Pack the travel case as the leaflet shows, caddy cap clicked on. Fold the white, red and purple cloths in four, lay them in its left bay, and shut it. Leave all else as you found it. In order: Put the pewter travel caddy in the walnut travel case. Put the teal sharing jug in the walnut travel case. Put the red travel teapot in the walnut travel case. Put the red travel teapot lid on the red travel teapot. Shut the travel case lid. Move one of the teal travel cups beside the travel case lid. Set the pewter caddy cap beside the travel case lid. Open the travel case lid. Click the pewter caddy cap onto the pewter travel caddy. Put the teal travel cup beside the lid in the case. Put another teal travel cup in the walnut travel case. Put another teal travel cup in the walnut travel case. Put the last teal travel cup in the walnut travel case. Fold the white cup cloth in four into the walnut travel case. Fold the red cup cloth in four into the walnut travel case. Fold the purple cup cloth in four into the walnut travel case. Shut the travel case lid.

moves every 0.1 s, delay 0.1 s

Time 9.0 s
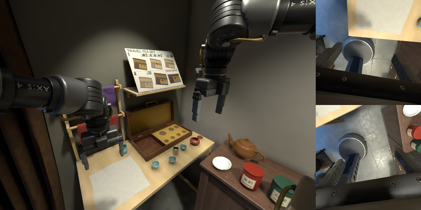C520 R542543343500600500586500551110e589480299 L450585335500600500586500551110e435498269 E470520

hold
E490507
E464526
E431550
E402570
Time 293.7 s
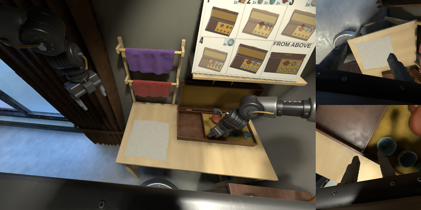C551 R580663329490598514580500560040e634561296 L428600337500600500555500584083e379509307 E505552

R494499498500498500500 L502505500500480500464
R493500497500497499500 L503506499500480500500
R492499497500497499500 L503507499500480500500
R491499496499497500500 L504509499500481500500e503502504
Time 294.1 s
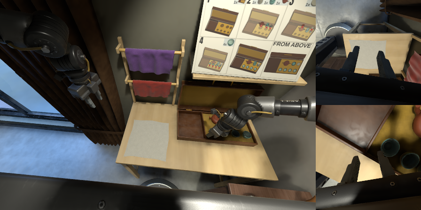C551 R578663328490599514578499563040e633561297 L429603337500600500529500596040e379511309 E505552

R490499496499497500500 L504509500500481500500
R488499496500496500500 L504510499500480500500
R487499496500496499500 L505510499500480500500
R487499496500495499500 L505512499500480500500
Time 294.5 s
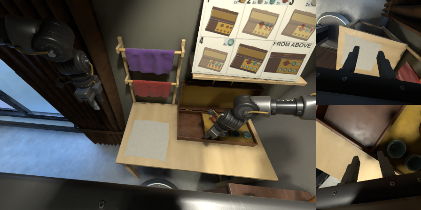C551 R573663326489599513575499567040e630562300 L431607337500600500501500600040e381513311 E505552

R486499496500495500500 L505512500501480500500
R486499495500495500500 L505513499501480500500
R485499495499495499500e488497512 L506513499500481500500
R484499495499495499500 L506514499500480500500
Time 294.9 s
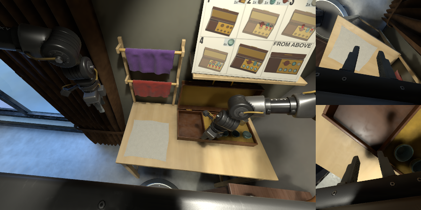C551 R568662324489599512570499572040e627562303 L433612336500600500473500596040e382516313 E505552

R484499496499495499500 L506514500500480500500
R483499496500494500500 L506515499500481500500
R483499496500494500500 L506515499500480500500e506506507
R483499496500494499500 L507515499500480500500
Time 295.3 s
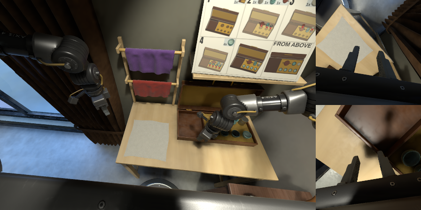C551 R561662323489599511564499577040e622562307 L436618336500600500447500585040e385520317 E505552

R483499497499494499500 L507515499501481500500
R482499497499494499500 L507516499501481500500
R482500498500494500500 L506516499500480500500
R481500498500493500500 L507516499500480500500
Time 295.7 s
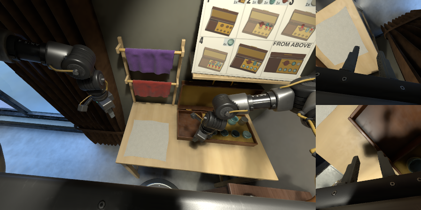C551 R554661321490599509557499582040e615562312 L438624336500600500425500567040e387524320 E505552

R482499498499493499500 L507516499500480500500
R482499498499493499500 L508516499500481500500
R483499499500494499500 L507516499500482500500
R489500500 L504510499501488500500
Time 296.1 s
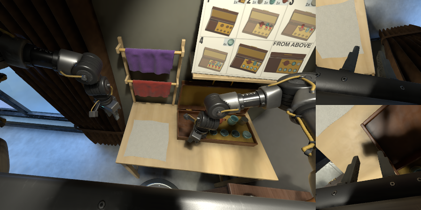C551 R546661321490599507549499587040e608563316 L441631336500600499410500543040e390530323 E505552

R495500500500499500500e495498503
Re498498501
L501500499
hold
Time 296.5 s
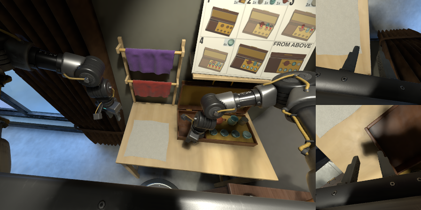C551 R544661321490599507547499588040e605563317 L442633335500600500407499536040e391532324 E505552

R497500501500498500500 L502504500500496500500
R490500501500496500500 L504510500500488500500
R484500501500494499500 L506515499500482500500
R482500501499494499500 L506516499500480500500e509511506
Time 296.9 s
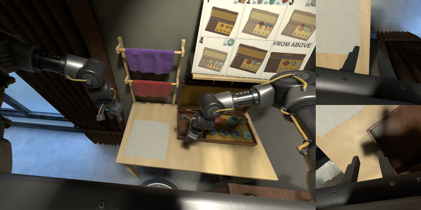C551 R542661321490599507544499590040e603563318 L443635335499600500404499526040e392534325 E505552

R482500502499494499500 L507516499500480500500
R482500502500494499500 L507516499500481499500
R483500502500494500500 L507516499500480500500
R483500503500494500500 L506515499500480500500
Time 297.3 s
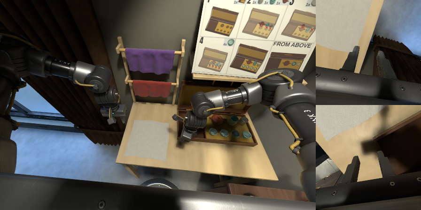C551 R534662322491599505536498593040e595563321 L446642335500600500400500498040e395539327 E505552

R484500504500494499500 L507515499500480500500
R485500504500494499500 L507515499501480500500
R485500504499494499500e482497505 L506514499501481500500
R485500503499495500500e483498504 L506514499500481500500
